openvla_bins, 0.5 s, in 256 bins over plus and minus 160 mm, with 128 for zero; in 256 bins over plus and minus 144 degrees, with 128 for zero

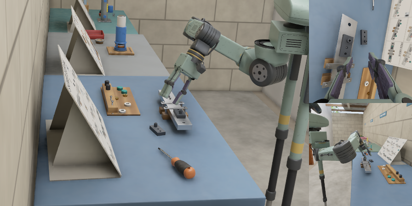R 59 -24 1767, -51 86 -4, -73 -46 -52, 44. Base. Camera 681, 7 -94 -35

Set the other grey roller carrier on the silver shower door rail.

118 135 106 133 131 121 93 128 128 128
